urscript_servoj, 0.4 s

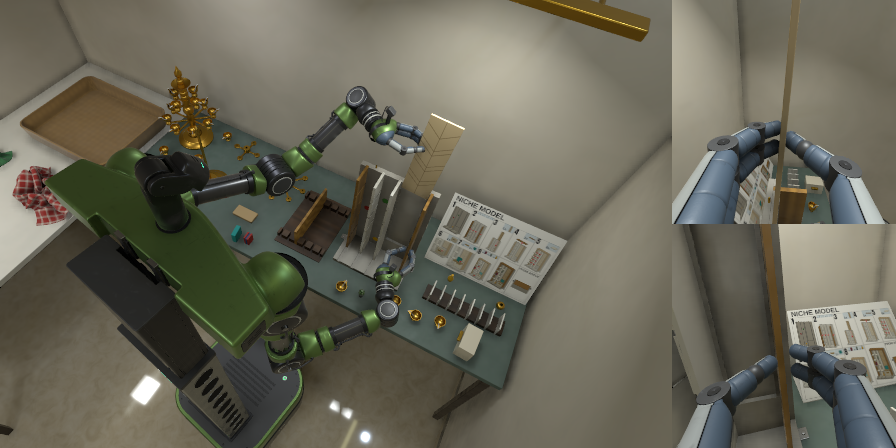R joints 31 -5 104 89 -71 7, 606 -328 1023, 100 1 4, 1 -100 0, 13, tips 0 -16 145, 12 14 147, -12 14 146. L joints -19 68 57 93 -99 35, 687 -232 1414, 20 -98 -5, -98 -20 -3, 0, tips 0 8 144, 12 -10 146, -12 -9 146. Torso joints 633. Base. Camera -175 -521 2276, 47 30 -83, 61 -79 6
servoj([0.5375, -0.0857, 1.8129, 1.5553, -1.2444, 0.1209]) # right
rq_move(229) # right
set_thumb([0.000, -0.016, 0.145]) # right
set_index([0.012, 0.014, 0.147]) # right
set_middle([-0.012, 0.014, 0.146]) # right
servoj([-0.3353, 1.1795, 0.9900, 1.6175, -1.7363, 0.6061]) # left
rq_move(255) # left
set_thumb([0.000, 0.008, 0.144]) # left
set_index([0.012, -0.010, 0.146]) # left
set_middle([-0.012, -0.009, 0.146]) # left
set_torso([0.633])
set_base([0.000, 0.000, 0.0000])

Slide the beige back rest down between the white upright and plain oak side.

set_index([0.012, 0.015, 0.147]) # right
set_middle([-0.012, 0.015, 0.147]) # right
servoj([-0.3380, 1.1679, 0.9828, 1.6181, -1.7313, 0.5786]) # left
set_thumb([0.000, -0.010, 0.136]) # left
set_index([0.012, 0.010, 0.135]) # left
set_middle([-0.012, 0.010, 0.135]) # left
set_base([0.000, 0.000, 0.0001])
